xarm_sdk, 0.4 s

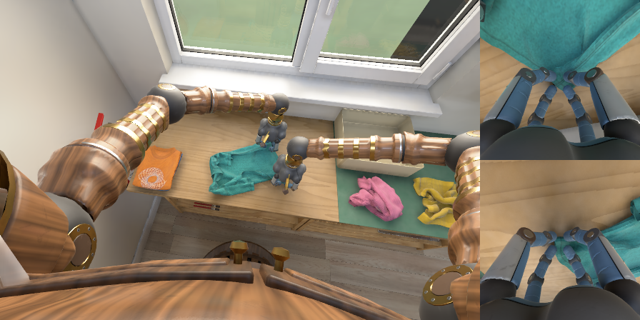R 507 -128 859, 1 1 -100, 79 61 1, 27, tips 0 -23 179, 24 0 179, 0 24 179, -23 0 179. L 687 -46 864, 0 0 -100, -42 91 0, 27, tips 0 23 179, 24 0 179, 0 -23 179, -23 0 179. Base. Camera 102 8 1764, 46 7 -88, 15 -99 0
right.set_servo_cartesian([506.7, -128.4, 859.1, 179.4, 0.1, 127.9])
right.set_gripper_position(117)
right.move_thumb(0.0, -22.9, 178.9)
right.move_index(23.6, -0.2, 179.3)
right.move_middle(-0.1, 23.5, 178.8)
right.move_ring(-23.2, 0.0, 178.9)
left.set_servo_cartesian([686.7, -46.3, 864.2, 180.0, -0.1, -154.9])
left.set_gripper_position(116)
left.move_thumb(0.0, 23.0, 178.9)
left.move_index(23.7, -0.1, 178.9)
left.move_middle(0.0, -23.2, 179.1)
left.move_ring(-23.0, 0.0, 179.1)
base.move(0.0, 0.0, 0.0)

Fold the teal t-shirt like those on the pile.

right.set_servo_cartesian([508.1, -127.0, 857.5, 179.6, 0.0, 127.9])
right.set_gripper_position(51)
right.move_thumb(0.0, -14.8, 179.0)
right.move_index(14.1, -0.2, 178.4)
right.move_middle(0.0, 15.7, 178.8)
right.move_ring(-15.7, 0.0, 179.0)
left.set_servo_cartesian([686.9, -46.3, 864.3, 180.0, -0.1, -154.9])
left.set_gripper_position(45)
left.move_thumb(0.0, 14.9, 178.9)
left.move_index(15.8, -0.2, 179.0)
left.move_middle(0.0, -14.2, 179.3)
left.move_ring(-14.0, 0.0, 179.3)
base.move(0.0, 0.1, 0.0)
